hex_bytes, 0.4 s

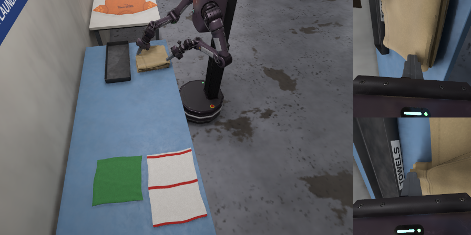R -331 1036 1480, -57 82 -9, 80 57 16, 0. L -75 1035 1393, -81 57 -13, 56 82 11, 0. Base. Camera 1105, 0 80 60, 100 0 0

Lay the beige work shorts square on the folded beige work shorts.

80584586B800800800FED80A86B830800800800FFF800800800
